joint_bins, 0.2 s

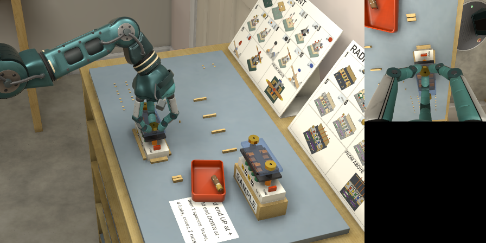R joints 16 19 84 -28 -75 -134, 504 -170 941, -1 1 -100, -48 88 1, 18, tips 0 -18 153, 15 8 152, -15 8 152. Torso joints 824. Base. Camera -174 -954 1737, 56 57 -61, 72 -69 2

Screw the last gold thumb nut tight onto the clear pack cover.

123 143 105 101 89 203 5 128 128 128 128 128 128 128 128 128 128 128 128 128
